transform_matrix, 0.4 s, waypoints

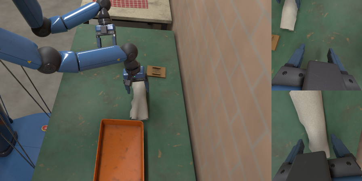R 656 65 839, 26 0 -97, 96 5 26, 80. L 476 274 885, 19 -61 -77, -98 -4 -21, 68. Camera 641 -739 1708, 0 68 -74, 99 9 8
right matrix: -0.046 0.964 0.260 0.656 0.999 0.048 -0.002 0.065 -0.015 0.260 -0.965 0.839; gripper: 0.080
left matrix: -0.091 -0.978 0.190 0.476 -0.792 -0.044 -0.610 0.274 0.604 -0.206 -0.770 0.885; gripper: 0.068

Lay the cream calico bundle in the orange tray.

right matrix: -0.045 0.964 0.261 0.665 0.999 0.048 -0.002 0.067 -0.014 0.260 -0.965 0.807; gripper: 0.060
left matrix: -0.092 -0.978 0.190 0.476 -0.791 -0.044 -0.610 0.274 0.604 -0.206 -0.770 0.885
